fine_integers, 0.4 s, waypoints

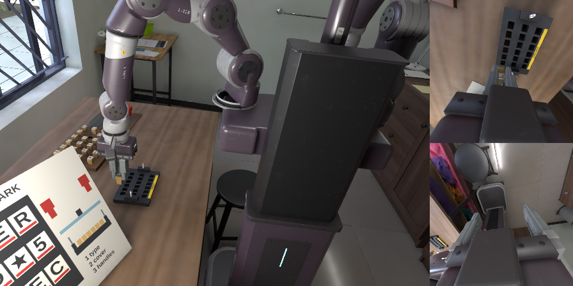R 305 -167 279, 0 0 -100, 0 -100 0, 94. L -83 495 89, 1 1 -100, 1 -100 -1, 16. Base. Camera -739 223 661, 84 1 -54, 8 -99 10
30518,-16735,27941,31408,6,0,9400,-8263,49523,8875,-31350,-138,-126,1634,0,0,0

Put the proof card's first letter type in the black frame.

30518,-16735,27941,31417,9,-11,9400,-8647,49293,7075,-31413,39,-46,1381,-13,-19,1
